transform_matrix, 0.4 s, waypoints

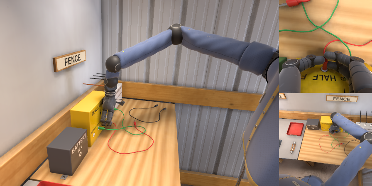R 857 -89 43, 5 4 -100, -32 95 3, 1, tips 0 -14 157, 15 6 158, -15 14 160. Base. Camera 307 709 595, 39 -86 -34, -90 -43 5
matrix: -0.946 -0.321 0.049 0.857 -0.319 0.947 0.044 -0.089 -0.060 0.026 -0.998 0.043; gripper: 0.001; thumb: 0.000 -0.014 0.157; index: 0.015 0.006 0.158; middle: -0.015 0.014 0.160
base: 0.000 0.000 0.000

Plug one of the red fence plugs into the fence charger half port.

matrix: -0.946 -0.321 0.048 0.862 -0.319 0.947 0.043 -0.087 -0.059 0.026 -0.998 0.045; gripper: 0.000; thumb: 0.000 0.009 0.142; index: 0.015 -0.011 0.147; middle: -0.015 -0.009 0.148
